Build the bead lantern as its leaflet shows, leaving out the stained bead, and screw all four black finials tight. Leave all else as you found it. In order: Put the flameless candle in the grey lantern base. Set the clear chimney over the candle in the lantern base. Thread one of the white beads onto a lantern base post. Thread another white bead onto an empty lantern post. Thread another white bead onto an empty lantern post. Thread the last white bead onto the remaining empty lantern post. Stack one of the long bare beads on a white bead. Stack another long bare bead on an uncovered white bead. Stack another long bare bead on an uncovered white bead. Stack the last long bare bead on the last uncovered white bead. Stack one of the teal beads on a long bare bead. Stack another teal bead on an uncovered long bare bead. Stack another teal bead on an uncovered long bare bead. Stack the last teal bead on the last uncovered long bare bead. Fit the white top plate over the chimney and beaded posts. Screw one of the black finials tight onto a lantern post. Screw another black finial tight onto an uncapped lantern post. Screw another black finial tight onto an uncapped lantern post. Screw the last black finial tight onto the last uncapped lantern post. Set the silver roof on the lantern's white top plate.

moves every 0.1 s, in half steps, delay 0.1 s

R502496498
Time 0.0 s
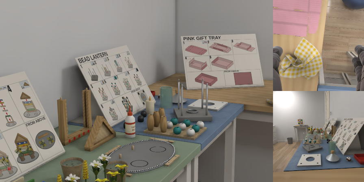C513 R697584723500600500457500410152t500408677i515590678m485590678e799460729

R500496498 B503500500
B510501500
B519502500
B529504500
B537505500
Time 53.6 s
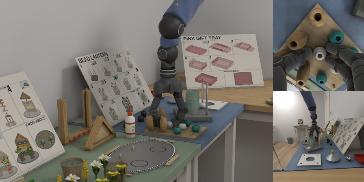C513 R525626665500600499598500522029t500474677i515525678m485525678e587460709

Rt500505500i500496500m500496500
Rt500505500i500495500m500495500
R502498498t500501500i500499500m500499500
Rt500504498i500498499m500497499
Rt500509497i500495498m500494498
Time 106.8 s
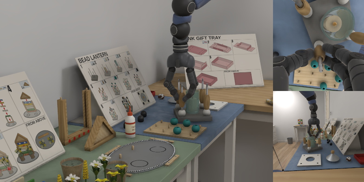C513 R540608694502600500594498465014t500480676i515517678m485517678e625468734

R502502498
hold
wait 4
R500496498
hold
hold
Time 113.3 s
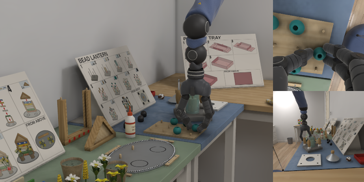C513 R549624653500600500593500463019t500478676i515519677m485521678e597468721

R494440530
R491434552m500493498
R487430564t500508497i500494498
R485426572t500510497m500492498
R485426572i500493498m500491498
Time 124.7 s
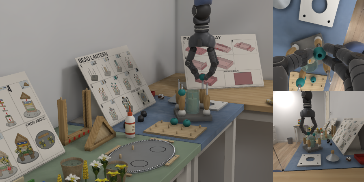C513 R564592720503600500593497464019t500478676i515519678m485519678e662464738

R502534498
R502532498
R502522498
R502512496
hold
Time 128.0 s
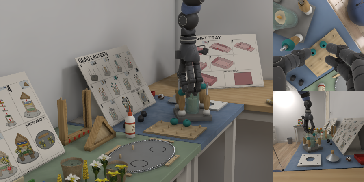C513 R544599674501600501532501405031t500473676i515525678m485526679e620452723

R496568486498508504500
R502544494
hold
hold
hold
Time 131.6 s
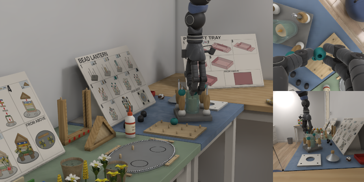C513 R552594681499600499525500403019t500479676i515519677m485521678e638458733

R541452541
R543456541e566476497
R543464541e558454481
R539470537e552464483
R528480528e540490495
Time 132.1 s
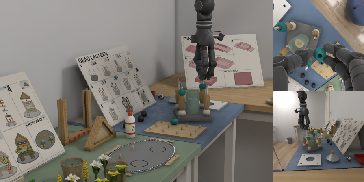C513 R563583692499600500525500403019t500479676i515519677m485521678e657452732

R514490514
R504496504
hold
hold
R504512498498500500500
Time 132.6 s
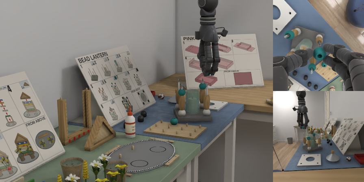C513 R565581696500600500525500403019t500479676i515519677m485521678e659451731

R506528498494500502500
R506534498m500489496
R504526500498500502500
R500522498
R500522496
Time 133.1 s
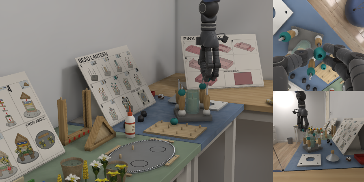C513 R566588696499600497525497403019t500479676i515519677m485521678e660457735

R502522496
R504524498
R502530498
R502536498
R502532498
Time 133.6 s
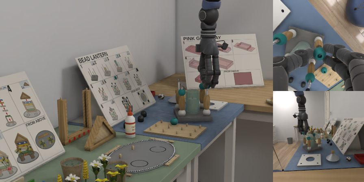C513 R566595695499600497525497403019t500479676i515519677m485521678e657462737

R502524498
hold
R502500498
hold
hold
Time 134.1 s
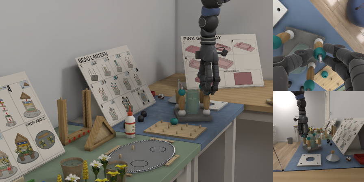C513 R566601695499600497525497403019t500479676i515519678m485521678e655466738

Rt500508497i500495498m500492497
Rt500503499i500498499m500497499
Rt500499500i500501500m500501500
Rt500498500i500502500m500502500
Rt500497500i500503500m500503500
Rt500496500i500504500m500503500
Rm500503500
Ri500503500
R502494498m500501500
R502474498502500500500i500502500
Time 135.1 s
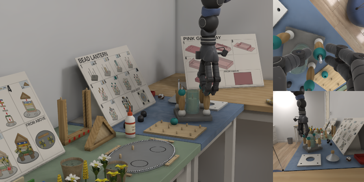C513 R566601696499600497525497403029t500473676i515524678m485526678e655466738

R500450496504500500500
R498434494504500498500
R492434492504502498500
R468448480504506498500e466462478
R444464469502510498500e434468477
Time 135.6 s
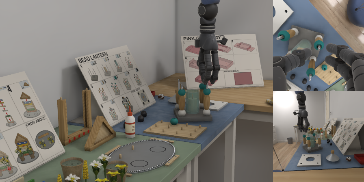C513 R563587694499600500523501403030t500473676i515526678m485526678e654455733

R429482459500512498500e420478479
R427492459500514500500e420486479
R431506459498514502500e418478469
R431520461498512502500e411480465
R433536461500512502500
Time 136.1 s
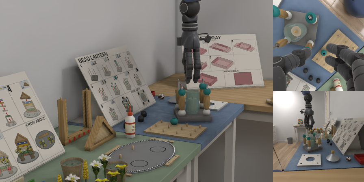C513 R546586685501600501512500401030t500473676i515526678m485526678e635448726

R439558465500512502500
R450576473498510504500
R468588482498506504500
R482586490
R494570494
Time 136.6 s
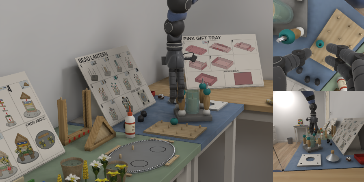C513 R532605677501600501504501400030t500473676i515526678m485526678e610452720

R500546496
R502520498500502502500
hold
hold
hold
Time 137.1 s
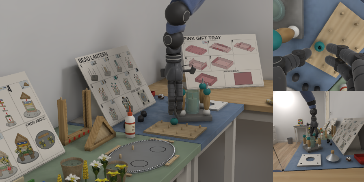C513 R531614677501600501503500400030t500473676i515526678m485526678e604458720

R504514498
R504532498
R502540498
R502538498
R502530498
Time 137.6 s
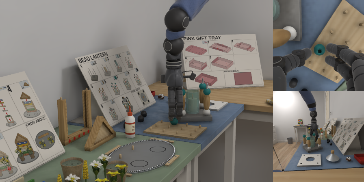C513 R531621677501600501503501400030t500473676i515526678m485526678e601461720

R504522498498500502500
R504510498
hold
hold
R500496498
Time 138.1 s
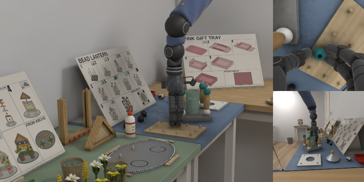C513 R531625677500600500503500400030t500473676i515526678m485526678e599465721

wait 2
Rt500504501i500496501m500495500
hold
Rt500505500i500496500m500495500
Rt500506500i500494500m500494500
Rt500501500i500494500m500499500
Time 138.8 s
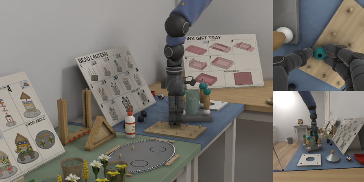C513 R531625677500600500503500400023t500477677i515522679m485522678e599465721

Rt500502499i500499499m500498499
Rt500506497i500497498m500495498
Rt500511496i500494497m500492497
R502486498i500494498m500493498
R502470498t500509497
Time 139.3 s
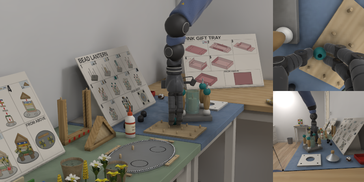C513 R531625677500600500503500400020t500478676i515520678m485521678e599465721

R502450498i500494498m500492497
R502432500
R504418506t500509497i500493498
R504406516502502500500t500510496m500491497
R506402528502504498500t500512496i500492497m500490497
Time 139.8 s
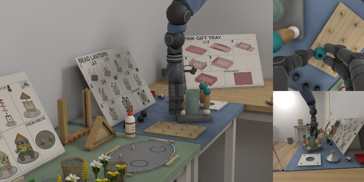C513 R532612677499600499503499400019t500479676i515520678m485521678e607458721

R511406540500506498500
R513414554500508498500
R515424568502510498500
R517438578502512498500
R519450586502514498500
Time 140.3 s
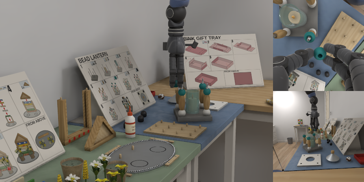C513 R534589690499600500497500400019t500479676i515520678m485521678e625450724

R521464594502514500500
R521474598502514500500
R519486588502512498500
R515496570502510498500
R511502542
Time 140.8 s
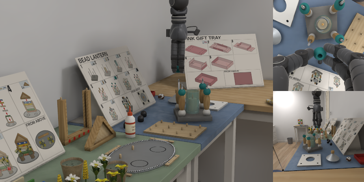C513 R539581714499600499485499401019t500479676i515520678m485521678e640452730

R506500518502504500500
R502496502502502500500
R502496498
hold
R502506498502500500500
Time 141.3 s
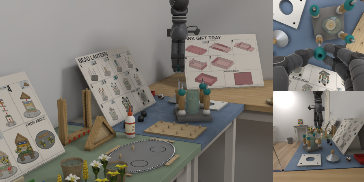C513 R540581720500600500482500402019t500479676i515520678m485521678e642453730

R504522498
R504530496
R502528496
R502524496
R502522498e492516506
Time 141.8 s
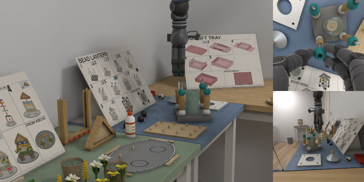C513 R540588719500600500482500402019t500479676i515520678m485521678e640456732

R502522498e492514506
R502522498e490516506
R502526498e490520508
R502534498e488526510
R502534498e488526510
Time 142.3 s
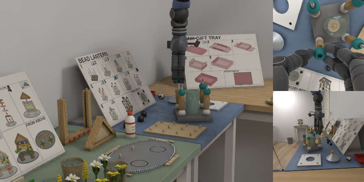C513 R540594719500600500482500402019t500479676i515520678m485521678e638458733

R504528498e492522510
R502516498e494516508
Re496510504
hold
hold
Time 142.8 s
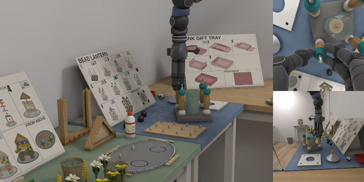C513 R540601720500600500482500402019t500479676i515520677m485521678e636462734

R502498498
hold
Rt500508497i500494499m500492498
Rt500503499i500498499m500497499
Rt500499500i500501500m500501500
Rt500498500i500502500m500502500
Rt500497500i500503500m500503500
Rt500496500i500504500m500504500
Ri500504500m500504500
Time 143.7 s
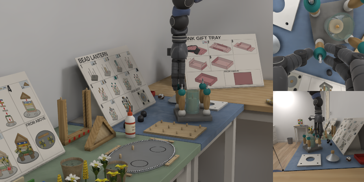C513 R540601720500600500482500402023t500477677i515522678m485523678e636462734

Rt500497500i500502500m500502500
R502492498
R502472498
R502450498i500501500
R502438496
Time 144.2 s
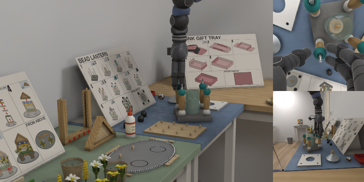C513 R540598720500600501482500402031t500473677i515525678m485526678e638460733

R504444496
R502466498
R502486500
hold
hold
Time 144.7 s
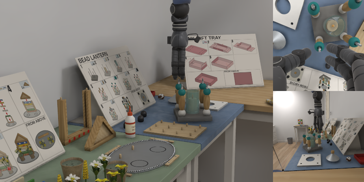C513 R540589720500600500482500402031t500473677i515526678m485526678e640456732

R514480508500504500500t500496500i500504500m500504500
R528464520500508500500t500487500i500512500m500512500
R547458535500512500500t500480500i500520500m500520500
R559462545500514500500t500475500i500525500m500525500
R567472553500516500500t500473500i500528500m500527500e568500507
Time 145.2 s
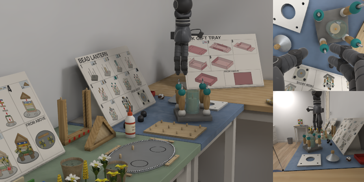C513 R546583724500600500477500403052t500462677i515536678m485536679e648455733

R569482555500518498500t500472500i500528500m500528500e562498503
R569496557502518498500t500474500i500525500m500526500e556502503
R569508555502518498500t500473499i500527500m500528499e554508505
R567526553502518498500t500482500i500516501m500515500e546512507
R561542547502516498500t500491500i500511500m500512499
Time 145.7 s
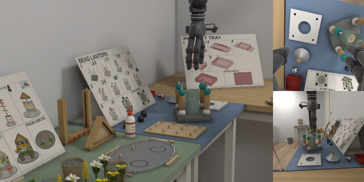C513 R563581739500600500462500408134t500421677i515577679m485577679e666455734

R549558539500512500500t500496500i500506499m500506499
R538570529500510500500t500496499i500504499
R528578520502508500500t500497499m500502500
R520580512
R512568506502502500500
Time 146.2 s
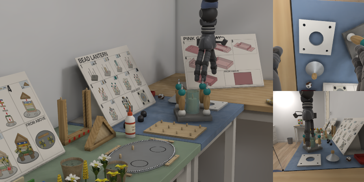C513 R575598749500600500452500412152t500408676i515590678m485591678e673462737

R506552502
R502526498
hold
hold
R502496498
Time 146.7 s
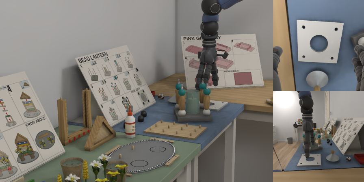C513 R576610750500600500451500413152t500408676i515590678m485591678e671468740

R502500498
R502516498
R502532498500502500500
R500548498
R500552498
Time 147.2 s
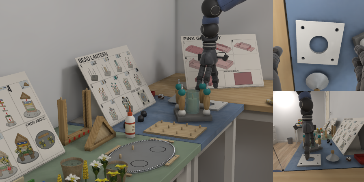C513 R576614750500600500450500413152t500408676i515590678m485591678e670471741

R502552498
R502544498
R502532496
R502522498
R502512498
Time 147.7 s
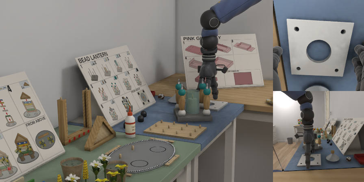C513 R576627750500600500450500413152t500408676i515590678m485591678e667480744

hold
hold
Rm500499500
Rt500505500i500496500m500495500
Rt500506500i500495500
